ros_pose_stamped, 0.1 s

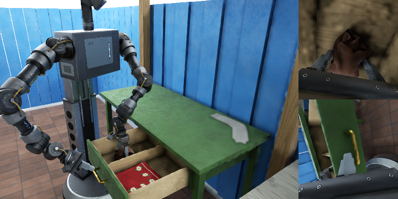R 379 -344 724, 51 59 -63, -25 -60 -76, 0. L 346 -68 647, 16 -7 -98, -91 38 -17, 85. Base. Camera 1132 -908 1448, -53 76 -36, 82 57 0
right_pose: {position: {x: 0.3787, y: -0.3440, z: 0.7238}, orientation: {x: -0.873, y: 0.227, z: -0.192, w: 0.387}}
right_gripper: {position: 0.0000}
left_pose: {position: {x: 0.3464, y: -0.0682, z: 0.6473}, orientation: {x: -0.553, y: 0.828, z: -0.073, w: 0.047}}
left_gripper: {position: 0.0846}
base: {forward: 0.0000, left: 0.0000, turn_left: 0.000}

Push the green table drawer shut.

right_pose: {position: {x: 0.3787, y: -0.3442, z: 0.7236}, orientation: {x: -0.873, y: 0.227, z: -0.192, w: 0.387}}
right_gripper: {position: 0.0002}
left_pose: {position: {x: 0.3466, y: -0.0671, z: 0.6935}, orientation: {x: -0.550, y: 0.830, z: -0.088, w: 0.039}}
base: {forward: -0.0002, left: 0.0000, turn_left: 0.000}
